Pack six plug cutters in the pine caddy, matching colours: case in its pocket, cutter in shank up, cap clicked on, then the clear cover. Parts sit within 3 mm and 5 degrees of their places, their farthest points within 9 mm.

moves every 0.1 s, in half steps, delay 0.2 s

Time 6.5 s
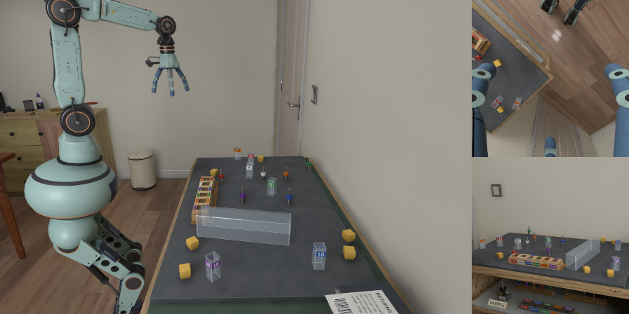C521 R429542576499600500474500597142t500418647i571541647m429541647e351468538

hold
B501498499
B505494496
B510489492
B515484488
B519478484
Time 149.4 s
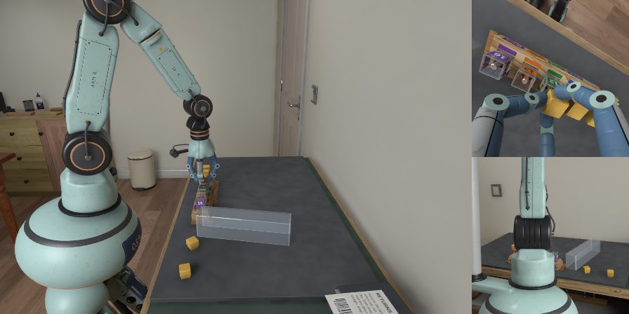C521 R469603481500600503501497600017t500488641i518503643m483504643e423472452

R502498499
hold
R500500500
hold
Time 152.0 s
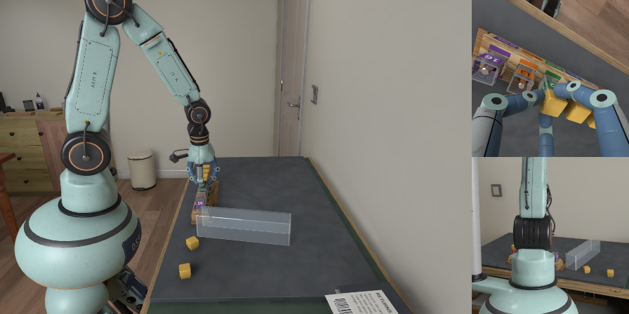C521 R469606481499599511502489599023t500483643i521503644m481504644e424472452

R501460485500498500500t500498500i502502500m498502500
R500462449500496500500i502502500
R497470415497494499500
R497482396496494500500t500495502i501504501m498504501
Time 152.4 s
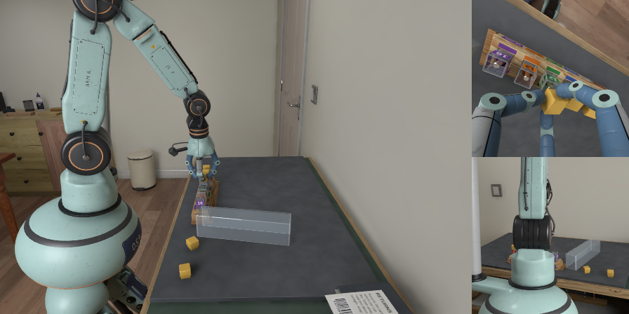C521 R469599479500599512501488599025t500483642i522505644m479506644e419471450

R496494390496492500500t500493503i501506502m498506502
R497500387494490500500t500492503i502506502m497506502
R498502389491490499500t500494503i502505502m498504502
R499506387491490499500t500496502
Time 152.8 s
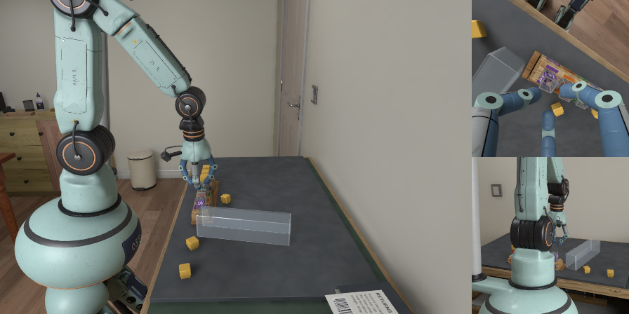C521 R468596457500599510495490599033t500477644i523510645m477510645e410469446

R497508387493488498500i501502501m499502501
R499510385491488499500
R497514386491488499500i500501500
R498520389492490501500
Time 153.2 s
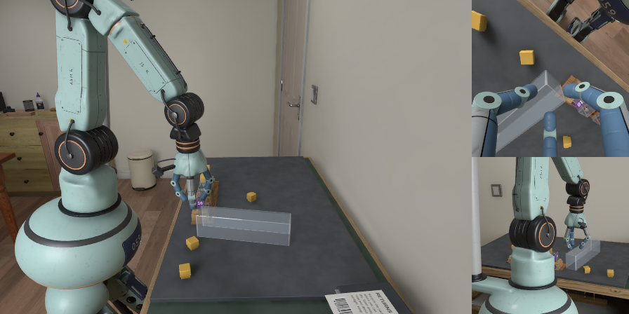C521 R468597432500600507487493599040t500472646i525513647m476514647e412469446

R498526389494492500500
R498540396494492500500
R498550405494492500500
R498554434494494500500
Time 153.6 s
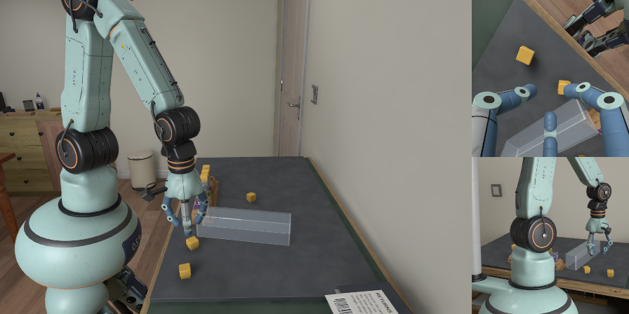C521 R467601409500600503480497598041t500472646i524514647m475514647e420471440

R497552465496496500500
R499532487
R500512496
hold
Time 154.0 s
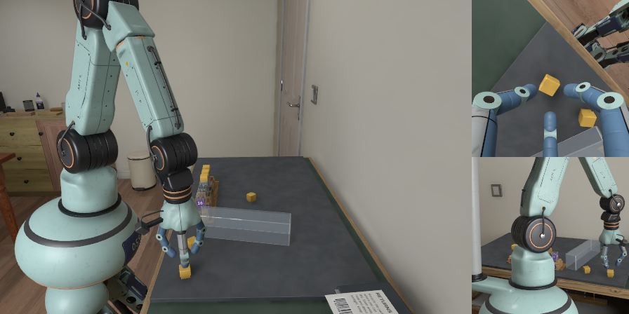C521 R467612397500600501476499597041t500472646i524514647m475514647e432476430

R500500500
hold
R498510501
R496522501
R498528501
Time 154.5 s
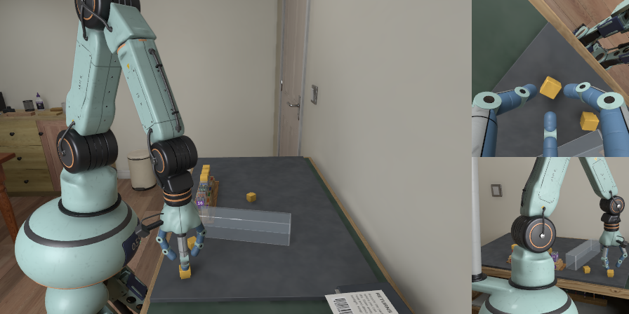C521 R467613396500600500476500597041t500472646i524514647m475514647e433477428

R500528500t500506500i495497500m506497500
R500522500t500503500i497498499m504498499
R500512500t500510496i487493494m514492494
Rt500505500i496498500m505497500
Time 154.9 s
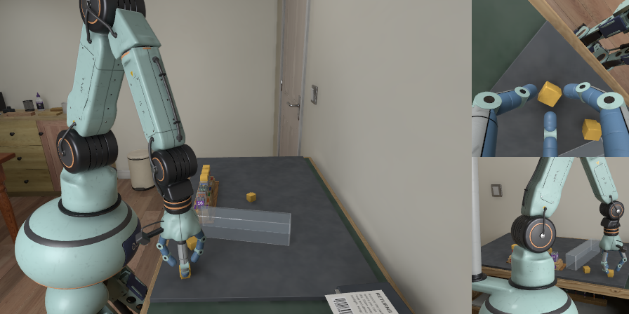C521 R467618396500600500476500597039t500473647i524514647m476514647e436479426

Rt500500501i502502501m498501501
Rt500506497i490495496m510495495
Rt500516492i478488487m523488486
Rt500522487i471483480m530484479
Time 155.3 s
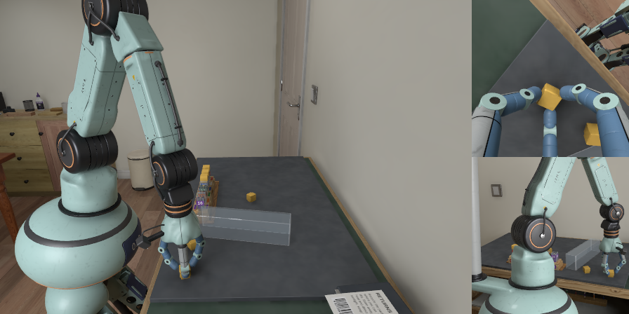C521 R467620396500600500476500597029t500478646i520511646m480511647e438480425

R500496500t500520489i472485481m528485481
R500474504i472486482
R499450515500502500500t500519490
R499434543500506500500
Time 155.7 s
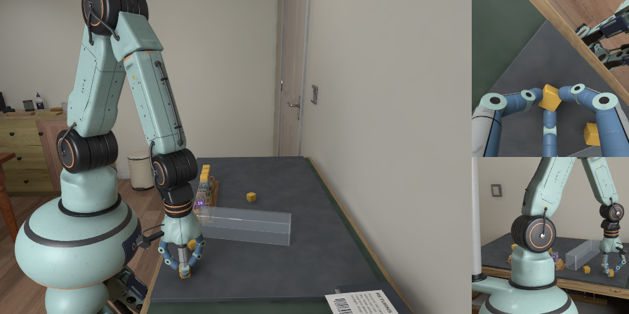C521 R467619396500600500476500597024t500481644i519509644m483509645e437480425

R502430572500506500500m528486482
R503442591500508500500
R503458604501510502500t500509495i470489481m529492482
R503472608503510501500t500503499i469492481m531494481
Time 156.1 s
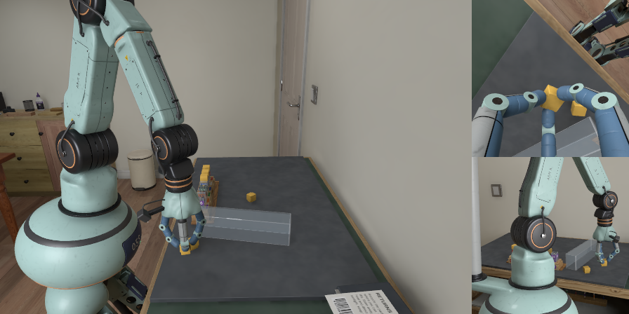C521 R467607405500600500479500598017t500488641i518507644m483505644e426473436

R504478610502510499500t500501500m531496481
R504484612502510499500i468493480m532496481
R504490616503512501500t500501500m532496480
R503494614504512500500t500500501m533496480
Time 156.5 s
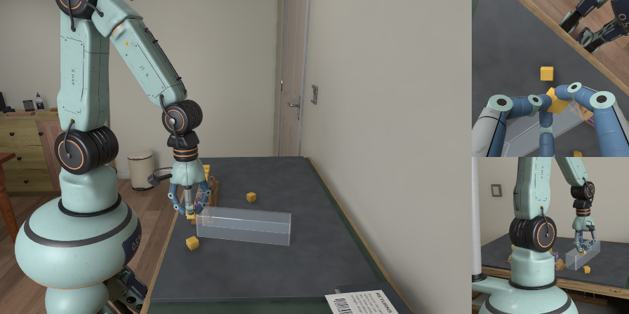C521 R468599428500600499487501599013t500493639i518505644m483503643e414470445

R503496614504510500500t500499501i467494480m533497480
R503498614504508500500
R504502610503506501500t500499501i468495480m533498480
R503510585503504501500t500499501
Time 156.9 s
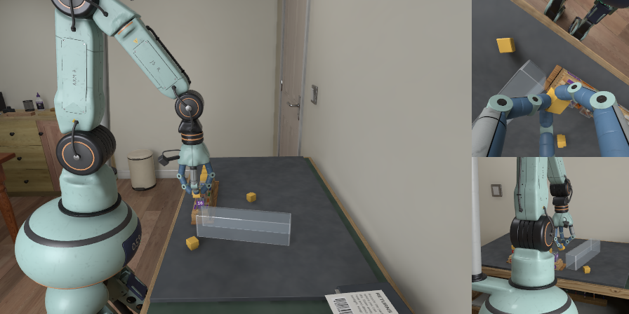C521 R468597452500600499495501600014t500492640i518505644m483503644e411469446

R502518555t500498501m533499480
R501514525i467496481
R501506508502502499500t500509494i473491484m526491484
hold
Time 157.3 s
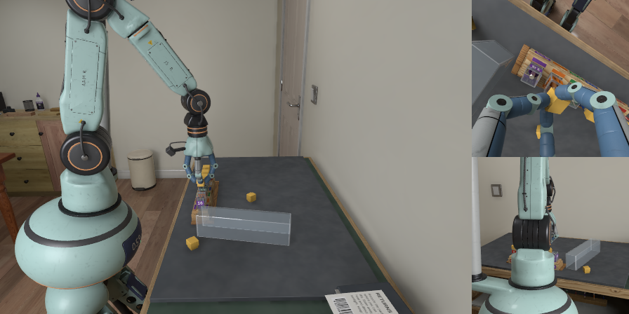C521 R469599470499600499498501600015t500491641i518505644m483504643e417470449

Rt500507495
R500496500502500499500t500504497i476492486m525495486
R506478500504500500500t500501499i479495489m521497489
R517462500506500500500t500499501i482497492m518499492
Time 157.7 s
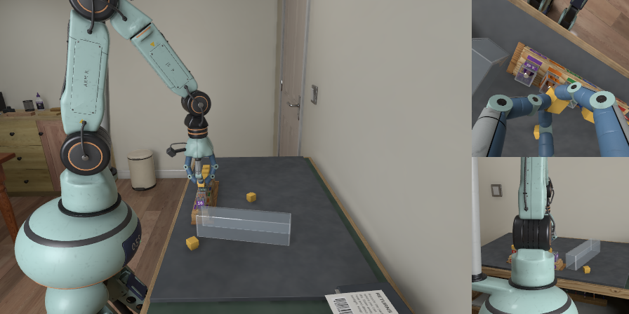C521 R469600471500600500499500600013t500492639i518504644m483502643e417470449

R549468505513500499500t500498501i484498493m517500493
R578490508519500499500t500497501i485499494m515501494
R592524510526498501500t500497501i486500495m514502495
R586556507530498499500i487500495m512501495
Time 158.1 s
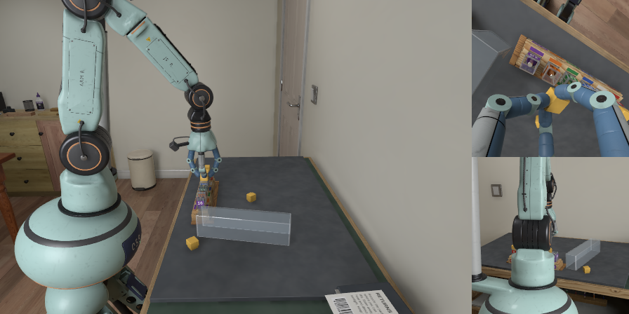C521 R474594472500600505499495600015t500490640i519504644m483502643e415470448

R563584503529500497500i488500496m512500496
R539596500525502497500t500499501m512500496
R518586497518502497500t500499501i489499496m511500496
R506566498510500498500i489499496
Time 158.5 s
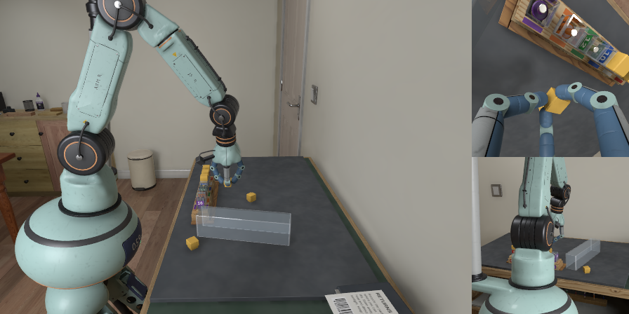C521 R491605474500597526498474597018t500488641i519505644m482503644e436477450

R500536500504500499500m511500496
R498512501
hold
hold
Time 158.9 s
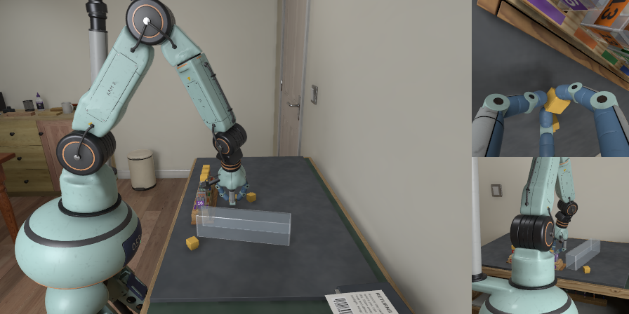C521 R494619474500594535498465594019t500487642i519505644m482504644e450484449

Rt500499500
hold
Ri489500496
hold
hold
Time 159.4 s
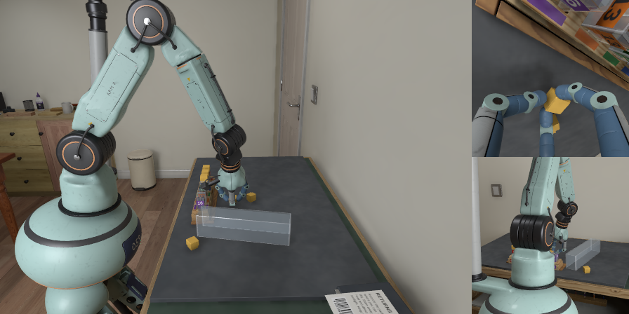C521 R494619474501594535499465594019t500486642i519505644m482504644e450484449

hold
hold
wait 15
R499502503490500502500
R498502507479500502500
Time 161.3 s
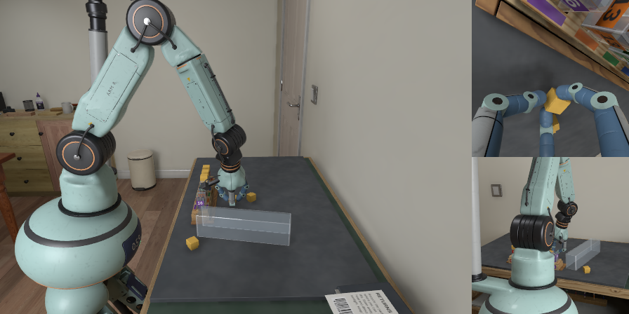C521 R494619474501594535499465594019t500486642i519506644m482504644e450484449

R501502508473500502500
R501504508469500503500
R501504508471500503500
R502504506475500503500
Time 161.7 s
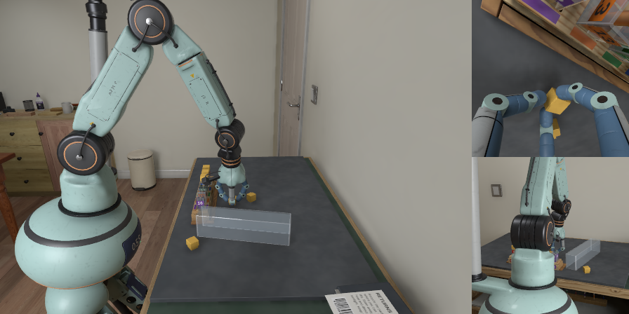C521 R494619475499598519499481598019t500486642i519506644m482504644e449484452

R501506502485500501500
R500510500
R500510500i489499496
R502510499m510501497
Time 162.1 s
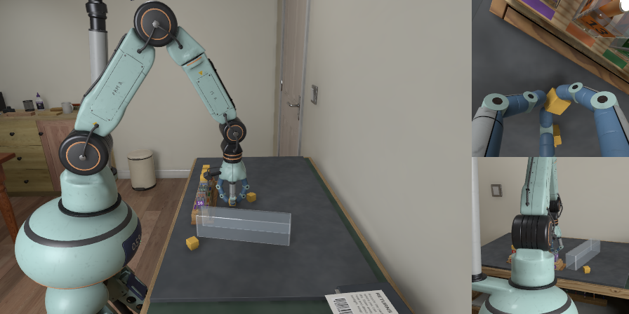C521 R494620475498600505498495600019t500486642i519506644m482503644e450485457

R500506500
hold
hold
hold
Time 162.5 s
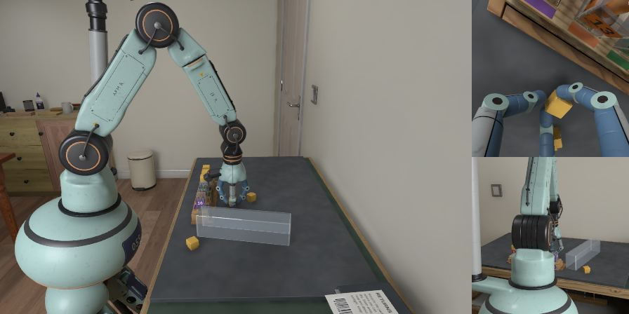C521 R494622475498600505499495600019t500486642i519506644m482503644e450486457

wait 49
Ri490498496m509499496
R500502500t500499501i492499497m507500498
Rt500493503i498503500m500503501
R500500500t500487504i505506502m494508503
Rt500487503i506507502m492509503
Ri506508502m492509502
R500498500i503504501m497506501
R500484500498502501500m500503500
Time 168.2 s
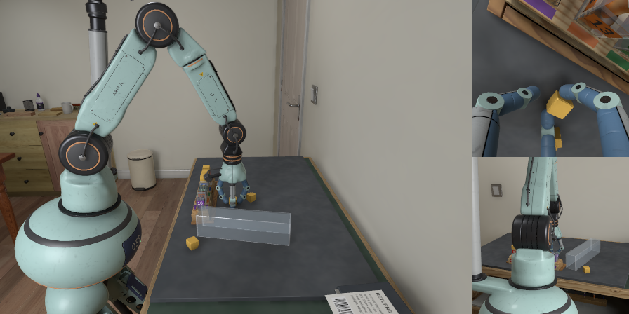C521 R494622475498600505499495600037t500473646i523512646m476511646e450486457

R500466500497504499500
R500454504495510498500
R498454507493512498500t500501500i499499500m502499500
R499474509495510498500i499500500m501500500
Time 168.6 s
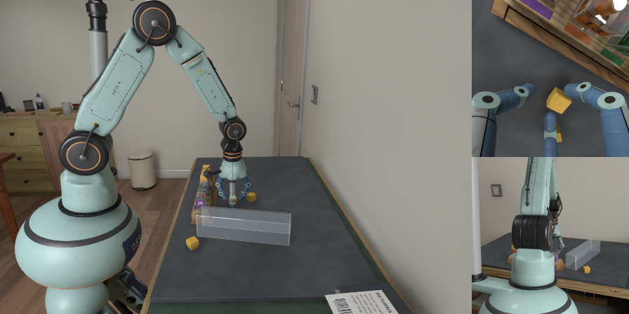C521 R494617475499600503501497600043t500471647i525515647m475515647e446483457

R499500509497506499500
hold
hold
hold
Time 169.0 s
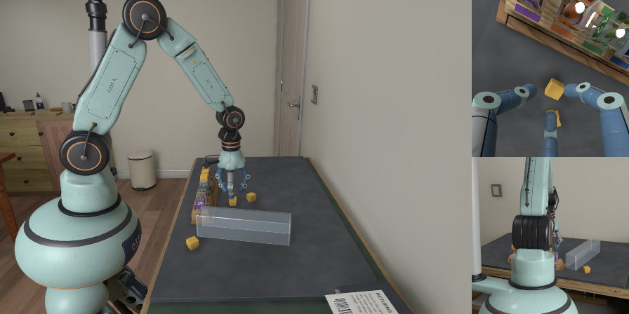C521 R494612477500600500508500600041t500472647i524514647m476514647e443481457

R500504504500498500500
R499510509500496500500
R499510509500496500500
R498512507500496500500
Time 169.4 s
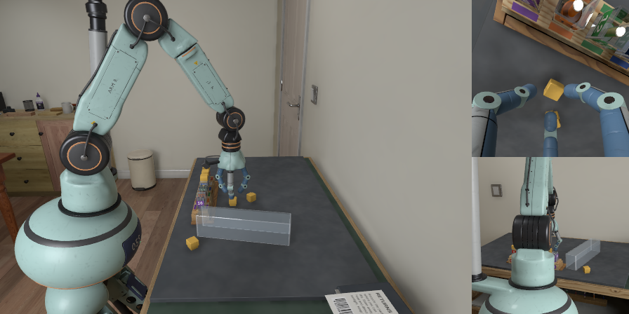C521 R494613477500600500507500600041t500472647i524515647m476515647e444482458

R500522504
R501530502t500506500i495497500m505497500
R500524500t500504499i497498499m503498499
R500512500t500510496i487492494m513492494
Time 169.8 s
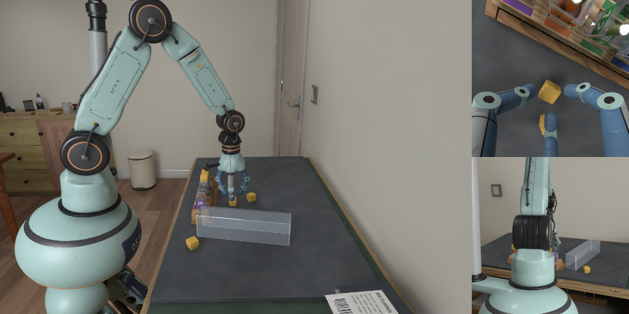C521 R494616479500600500504500600041t500472647i524515647m476515647e446483459

R500506500t500504500i496497500m504497500
Rt500499501i502501501m498501501
R500500500t500505498i491496496m509495496
Rt500515492i478489487m522488487
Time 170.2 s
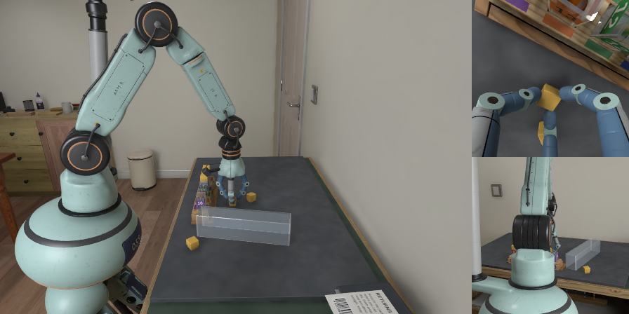C521 R494620479500600500504500600028t500479645i519511645m481511645e449485460

Rt500522488i471484481m529484481
R500496500t500520489i473485482
R500478500t500519490i474486483m527486482
R496454500500498500500
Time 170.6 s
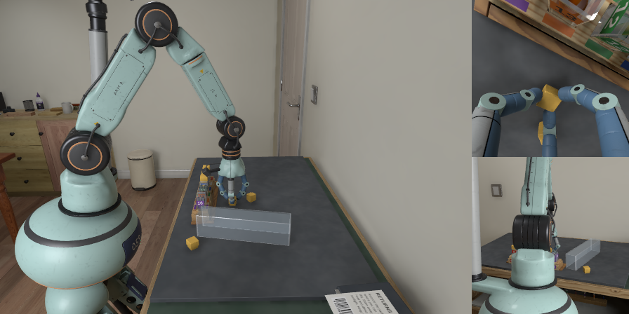C521 R494620479500600500504500600024t500481644i518509644m482509645e449485460

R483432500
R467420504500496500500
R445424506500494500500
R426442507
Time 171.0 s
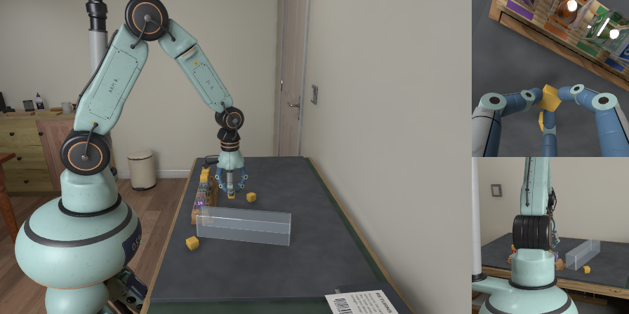C521 R492611479500600500504500600024t500481644i518509644m482509645e442480458

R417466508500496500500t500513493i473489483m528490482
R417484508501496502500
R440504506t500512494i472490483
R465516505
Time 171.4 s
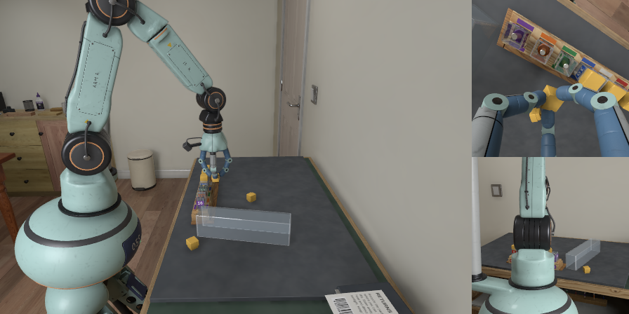C521 R475598481501600500500500600019t500486642i518507644m482507644e421471451

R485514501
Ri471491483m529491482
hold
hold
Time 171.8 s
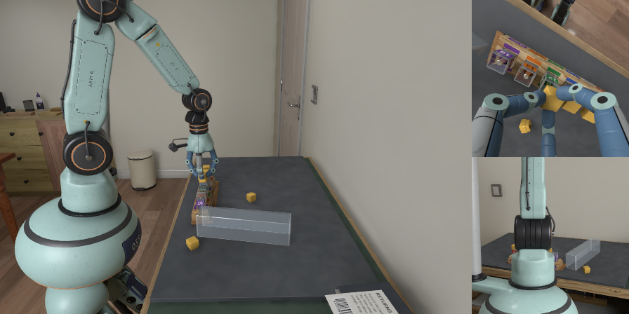C521 R469600482500600500499500600019t500486642i518507644m482507644e420471451

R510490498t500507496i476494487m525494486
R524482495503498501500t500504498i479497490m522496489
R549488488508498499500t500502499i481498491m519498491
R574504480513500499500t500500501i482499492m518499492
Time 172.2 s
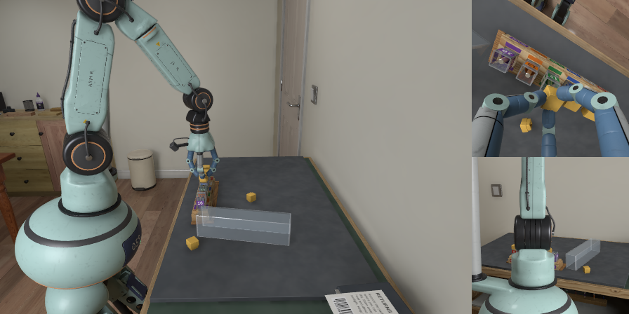C521 R471598481500600501499499600020t500486642i518507644m482508644e420471451

R588524477517502500500t500499500i483499493m517499493
R584542478519500499500t500498501i484500494m516499494
R566564483517500500500i485500494m515500494
R543576488515500499500t500502499i489496495m511495495
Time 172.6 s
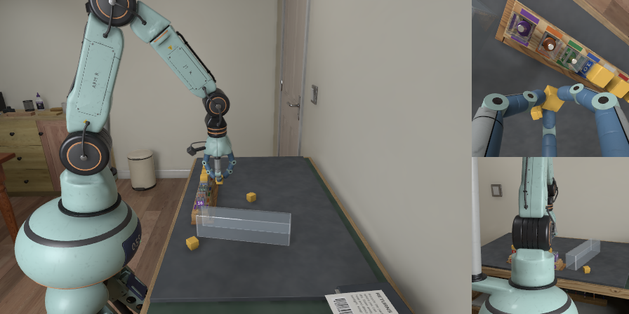C521 R486601477499599512499488599021t500484643i518508644m482508645e428473452

R523570493510500498500
R507552497506500498500m511496495
R500528500i489497496
hold
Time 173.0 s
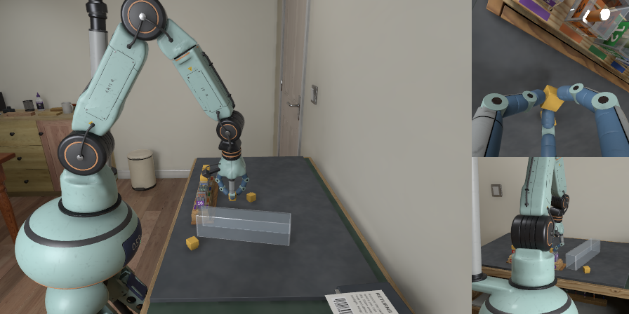C521 R494616475499598521499479598021t500484643i519507644m481507645e447483452

Rt500501499m511498496
R500500500i489498496
R500502500
R500506500
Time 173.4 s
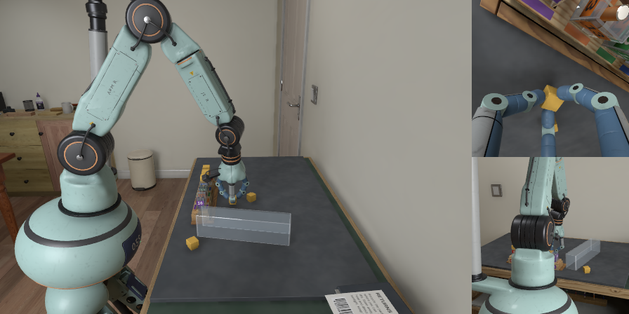C521 R494617476500598522499478598022t500484643i519507645m481507645e447483453

R501510502
R501512502498500501500
R500512500
R500510500m511499496
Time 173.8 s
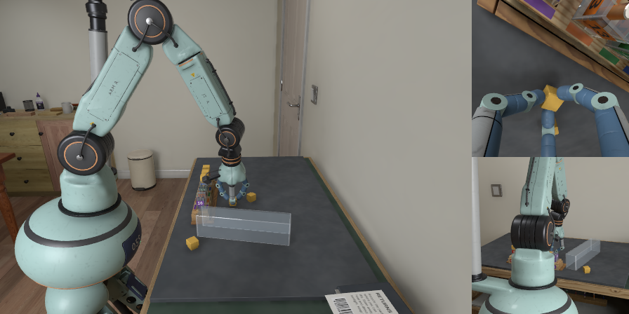C521 R494619476500598521499479598022t500484643i519507645m481507645e449484453

R500508500t500501500
hold
hold
R500504500i492499497m508499497
R500502500i497499499m503500499
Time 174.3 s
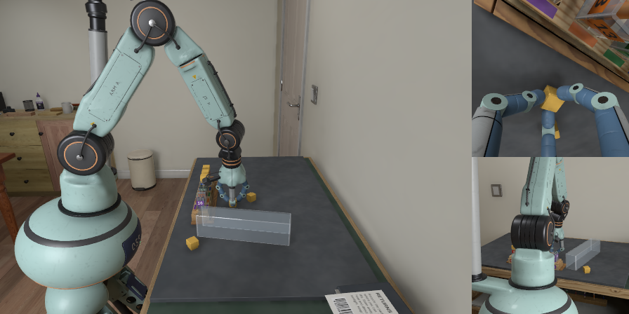C521 R494620476500598521499479598022t500484643i519507644m481507644e450485453

Rt500499500i501500500m499500500
Rt500497500i502502500m498502500
Rt500495500i503502500m497502500
R499500503498500501500
R500494504489500500500i502501500
R498488507478500500500t500495502i502503501m498503501
R499486509474500499500t500494503i502504502m498504502
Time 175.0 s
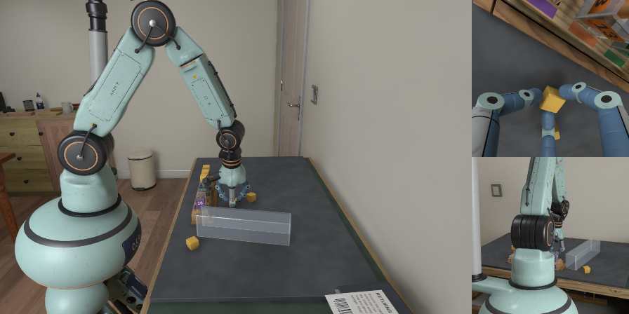C521 R494621476499598520499480598029t500480643i522509645m478509645e450485453

R499486509474500499500t500494503i502504502m498504502
R500492506482500498500m498503501
hold
Rt500499500i501501500
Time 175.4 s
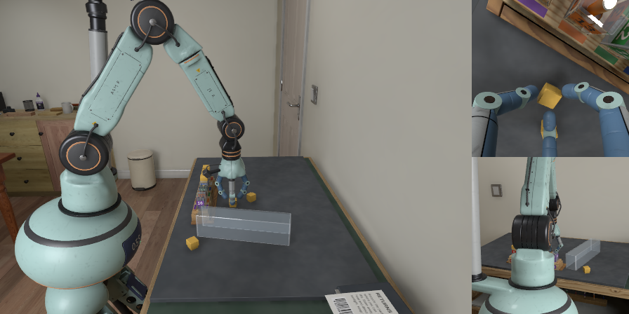C521 R494618477499600503499497600038t500474646i524513646m476513646e447484458

Rt500499500
Rt500499500
R500506500
R500514500t500506500i495497500m505497500
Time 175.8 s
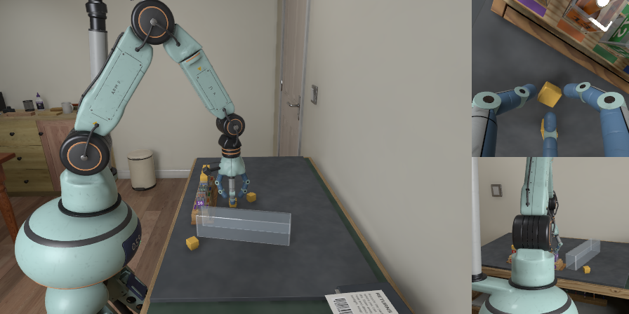C521 R494618477500600500499500600042t500472646i525514647m475514647e447484459

R500514500t500503500i498499500m502499500
R500510500t500505499i493497498m507496498
Rt500505500i496498500m504498500
hold
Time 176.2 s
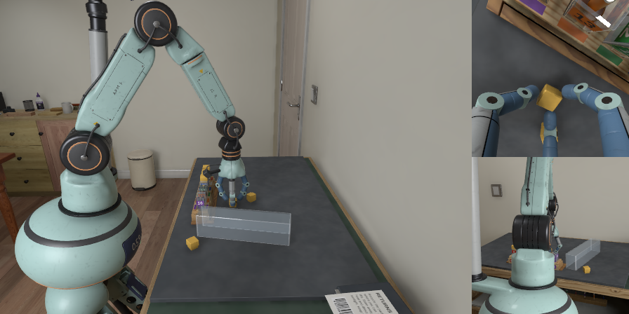C521 R494620477500600500499500600035t500475646i522513647m478513647e449485459

Rt500504501i502501501m498501501
Rt500502499i496498498m504498498
Rt500505497i491495495m510495495
R500496500t500508495i486492493m514492493
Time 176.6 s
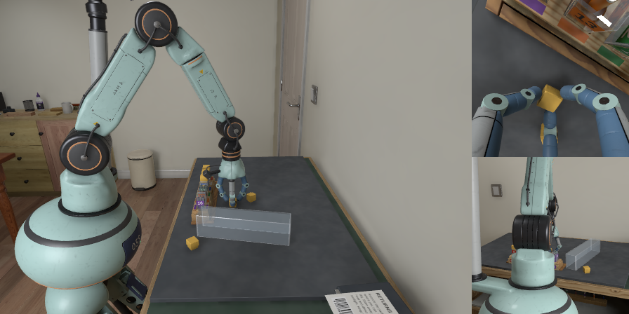C521 R494620477500600500499500600030t500480647i521512647m479512647e449485459

R500478500i488493495
R496454501i488494495m512494495
R484430502
R467418504
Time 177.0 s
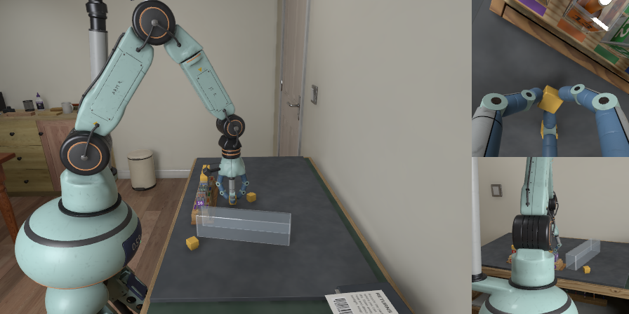C521 R494617477500600500499500600025t500481645i519510645m481510645e448484459

R445426508501500502500
R428442513
R416464515
R415484513
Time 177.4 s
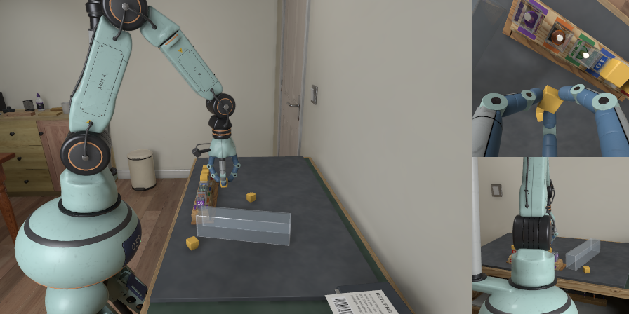C521 R485601479500600500499500600025t500481645i519510645m481510645e433476455

R437504509
R468516506
R488514502
hold
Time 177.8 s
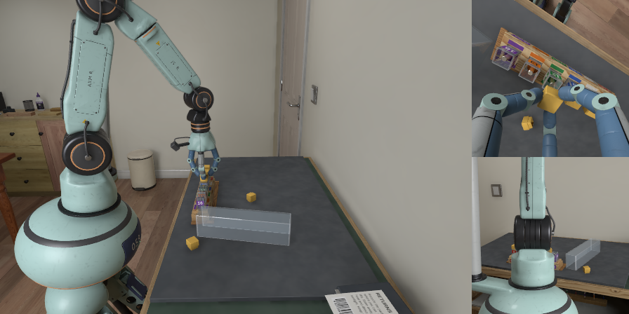C521 R470599481500600500499500600025t500481645i519510645m481510645e420471451

hold
hold
R500504500503502501500
R501508497504504500500
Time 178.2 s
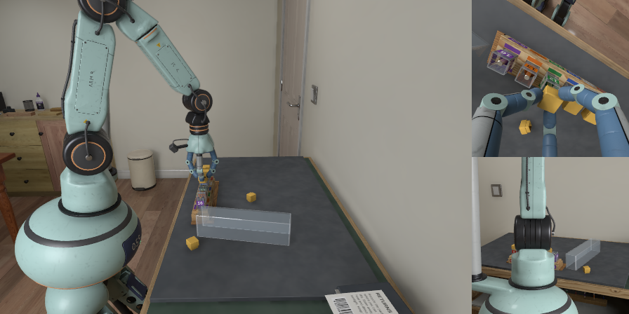C521 R469600481500600500499500600025t500481645i519510645m481510645e420471452

R501510497502504499500
R500510500
R500512500
R500512500
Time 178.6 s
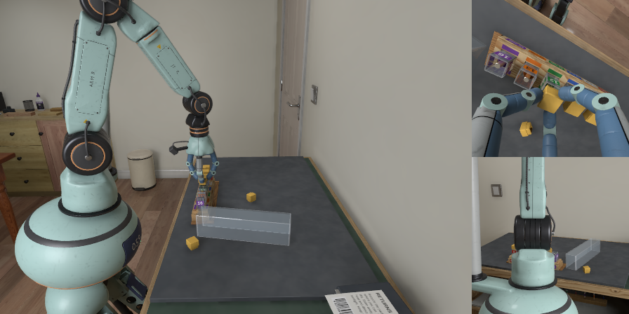C521 R469602481500600502501498600025t500481645i519510645m481510645e421471452

R500514500
R500514500
R500510500
hold
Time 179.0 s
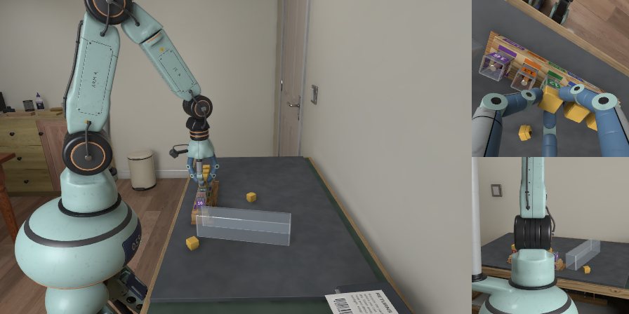C521 R469604481500600502501498600025t500481645i519510645m481510645e423472453

hold
R500502500t500503499i494497498m506497498
Rt500499500i499500500m501500500
R500502500t500498500i502501500m498501500
Rt500496500i503502500m497502500
Rt500496500i503502500m497502500
hold
